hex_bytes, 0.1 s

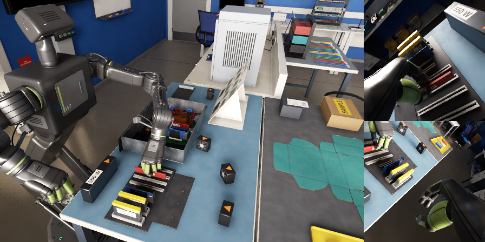R -324 553 431, 1 100 0, 100 -1 -4, 21, tips 15 28 124, 23 65 125, 6 64 125, -10 40 66, -22 39 59. L -105 689 672, 1 100 1, 31 -2 95, 1, tips 15 -39 124, 24 -55 126, 7 -55 126, -9 -40 58, -21 -40 53. Base. Camera 745, 2 56 83, 100 -3 0

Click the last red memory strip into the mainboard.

800800800800800800C7A8008008008008008008008008008008008008008008008048B375A7FD7F07FFFFF8008008008008008008008008008008008007FC7F47F4800800800
